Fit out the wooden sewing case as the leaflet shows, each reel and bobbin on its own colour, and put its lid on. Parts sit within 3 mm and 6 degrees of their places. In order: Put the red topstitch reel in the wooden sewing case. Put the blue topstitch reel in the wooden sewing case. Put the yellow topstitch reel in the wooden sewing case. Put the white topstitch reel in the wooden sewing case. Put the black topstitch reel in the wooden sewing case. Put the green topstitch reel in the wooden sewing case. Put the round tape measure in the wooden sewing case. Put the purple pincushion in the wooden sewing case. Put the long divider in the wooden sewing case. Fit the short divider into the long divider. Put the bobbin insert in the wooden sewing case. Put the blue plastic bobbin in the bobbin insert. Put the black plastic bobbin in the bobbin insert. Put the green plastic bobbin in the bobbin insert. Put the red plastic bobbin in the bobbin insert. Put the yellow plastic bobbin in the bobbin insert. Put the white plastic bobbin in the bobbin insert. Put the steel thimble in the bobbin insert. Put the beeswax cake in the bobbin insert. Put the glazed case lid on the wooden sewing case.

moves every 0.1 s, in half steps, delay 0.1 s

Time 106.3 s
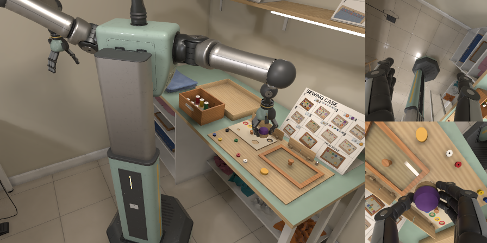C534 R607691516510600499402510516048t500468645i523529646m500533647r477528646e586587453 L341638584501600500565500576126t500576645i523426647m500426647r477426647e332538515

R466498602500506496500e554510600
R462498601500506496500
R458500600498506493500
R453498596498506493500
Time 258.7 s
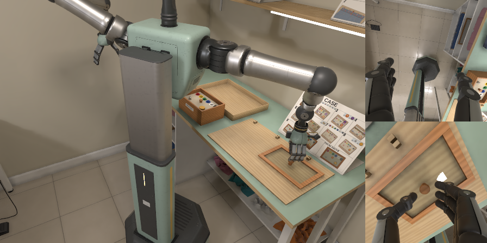C534 R643710491500599489494489401037t500472645i523527646m500527646r477526646e618591448 L394638613500600499584500555126t500576645i523426647m500426647r477426647e366539548

R498498499
hold
R498504499
R499518497
R497530497499500502500
R497536497
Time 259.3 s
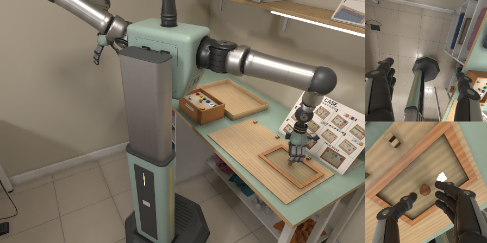C534 R642713490500599489495489401037t500472645i523527646m500527646r477526646e618591449 L394638613500600499584500555126t500576645i523426647m500426647r477426647e366539548

R498532499
R496524499
R499514497
R499504497
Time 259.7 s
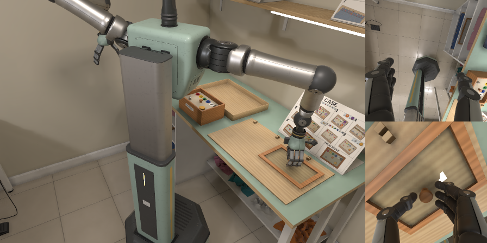C534 R642720490499599488495488401037t500472645i523527646m500527646r477526646e621592454 L394638613500600499584500555126t500576645i523426647m500426647r477426647e366539548

hold
R498498499t500501500i500499500m500499500r500498500
Rt500504500i500495500m500495500r500495500
hold
Rt500504500i500495500m500495500r500495500
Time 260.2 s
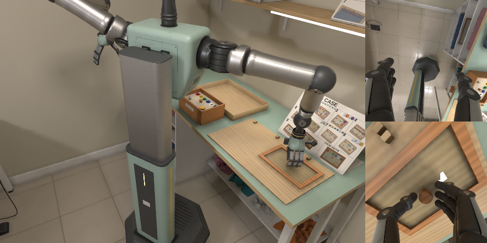C534 R642720490499599489495489401036t500473645i523526646m500526646r477525646e621592454 L394638613500600499584500555126t500576645i523426647m500426647r477426647e366539548

Rt500504500i500495500m500495500r500495500
Rt500504500i500495500m500495500r500495500
Rt500504500i500495500m500495500r500495500
Rt500504500i500495500m500495500r500495500
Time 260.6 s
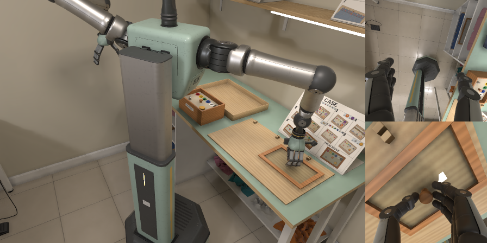C534 R642720490499599489495489401025t500477644i523519646m500520646r477519647e621592454 L394638613500600499584500555126t500576645i523426647m500426647r477426647e366539548

Rt500504500i500495500m500500499r500495500
Rt500499500i500495500m500501500r500495500
Ri500495500r500495500
Rt500501500i500501500m500499500r500500499
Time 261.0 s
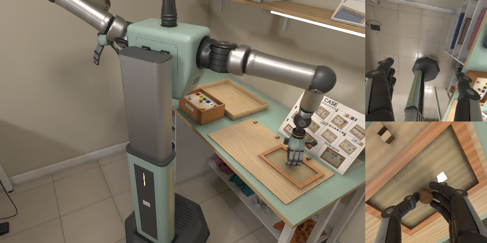C534 R642720490499599489495489401022t500480645i523514646m500519647r477513647e621592454 L394638613500600499584500555126t500576645i523426647m500426647r477426647e366539548

Rt500507498i500499499m500496499r500499499
Rt500513496i500496498m500493498r500496498
R498496499t500515494i500493497m500492497r500494498
R498478499t500513495m500491497
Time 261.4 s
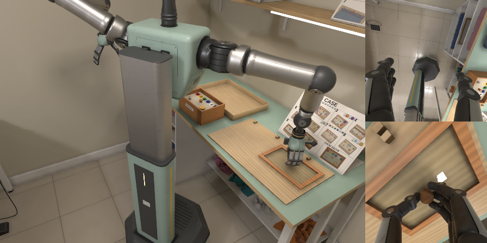C534 R642720490499599489495489401020t500482644i523512646m500519647r477511646e621592454 L394638613500600499584500555126t500576645i523426647m500426647r477426647e366539548

R497456501t500509497i500496499m500489497r500496499
R495432507m500488496
R491412514m500487496r500498500
R484410526i500498500r500498500
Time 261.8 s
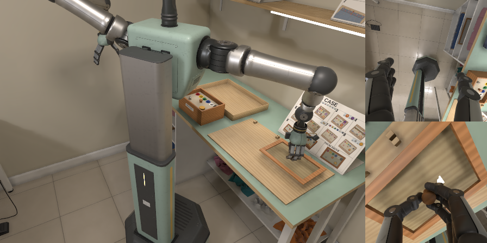C534 R642712491499599489495489401014t500488642i523506644m500519647r477506644e618591449 L394638613500600499584500555126t500576645i523426647m500426647r477426647e366539548

R476420536m500487496
R469432553t500508498m500487496
R463446565
R455458575
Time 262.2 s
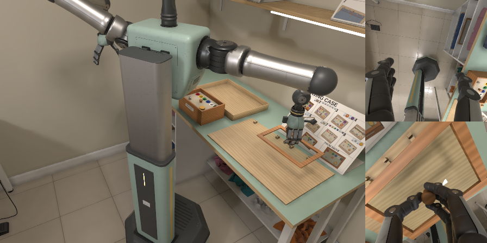C534 R636693501500599489494489401013t500487643i523505644m500518647r477504644e617589446 L394638613500600499584500555126t500576645i523426647m500426647r477426647e366539548

R450470582t500509497i500498500m500485495r500498500
R447482589
R445490588
R445494588t500509496i500498499m500483494
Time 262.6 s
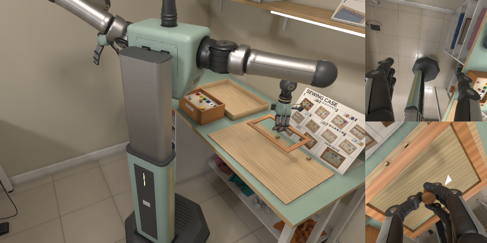C534 R626687520500599489494489401013t500488644i523504644m500518647r477502644e623588459 L394638613500600499584500555126t500576645i523426647m500426647r477426647e366539548

R443496588
R442498587e518494601
R439498584e512484605
R437498581e505480605
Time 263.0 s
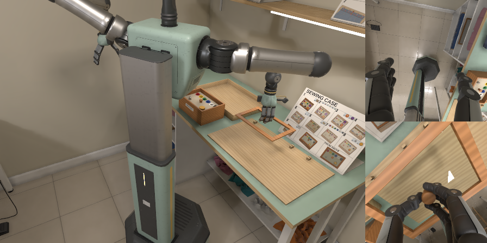C534 R613687539500599489494489401013t500488643i523503644m500518647r477502644e628588480 L394638613500600499584500555126t500576645i523426647m500426647r477426647e366539548

R434498580e497486606
R434496578e487480608
R432496579e481482608
R431496575e475494600
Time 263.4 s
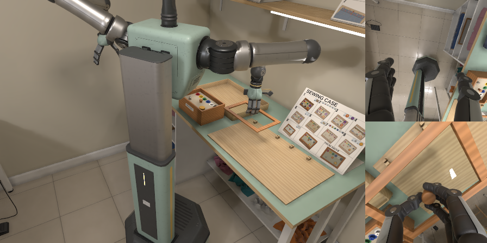C534 R599687557500599489494489401013t500488643i523503644m500518647r477502644e627584504 L394638613500600499584500555126t500576645i523426647m500426647r477426647e366539548

R428498573e470500596
R428498573e460484600
R428498571e453484598
R428496573e449496590
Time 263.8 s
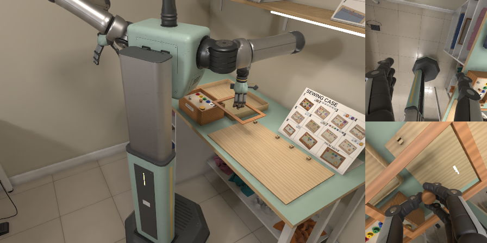C534 R583687575500599489494489401013t500488643i523503644m500518647r477502644e620582526 L394638613500600499584500555126t500576645i523426647m500426647r477426647e366539548

R426498571
R425496570
R423498567
R423498567e432502573
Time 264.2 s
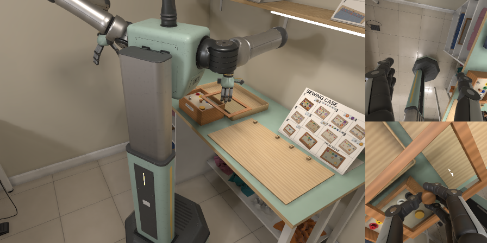C534 R566687591499599489494489401013t500488643i523503644m500518647r477502644e608582545 L394638613500600499584500555126t500576645i523426647m500426647r477426647e366539548

R423498567e419490572
R423496567e413490568
R421496567e414502559
R425496562e414508551
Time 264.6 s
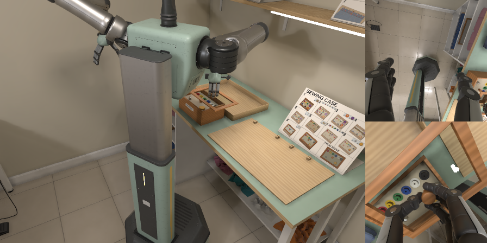C534 R551687604499599489494488401013t500488643i523503644m500518647r477502644e591582560 L394638613501600499584500555126t500576645i523426647m500426647r477426647e366539548

R432496556
R451498539
R467498526
R485498511
